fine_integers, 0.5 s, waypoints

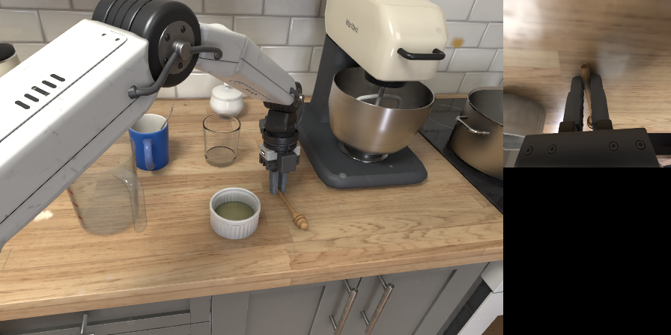R 687 -19 14, -10 -14 -98, 83 -56 0, 7. Camera 167 -264 486, 69 41 -60, 56 -83 8
68723,-1939,1411,26926,14357,-2353,743

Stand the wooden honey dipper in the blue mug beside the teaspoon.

68541,-1354,4376,27030,14572,-2037,0
